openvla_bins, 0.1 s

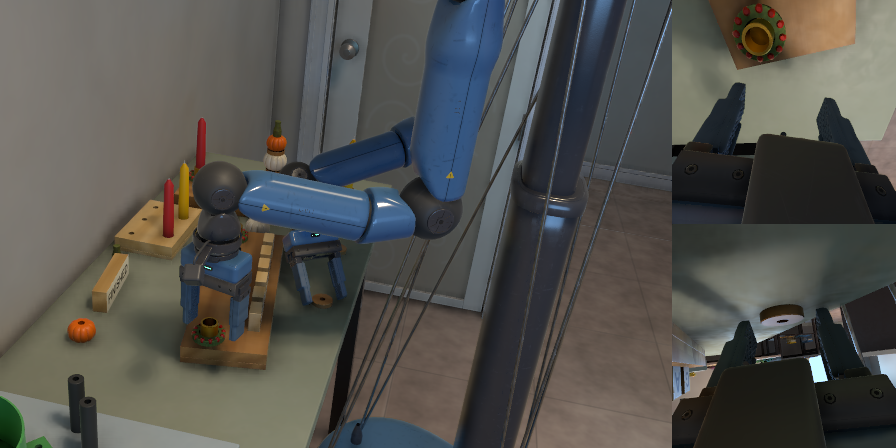R -22 130 1456, 23 94 -24, 90 -11 43, 59. L -186 147 1204, -11 88 45, 91 28 -32, 71. Base. Camera 803, 11 -88 -46

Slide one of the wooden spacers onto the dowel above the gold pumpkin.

128 128 128 128 128 128 85 128 128 128 128 128 128 193 128 128 128
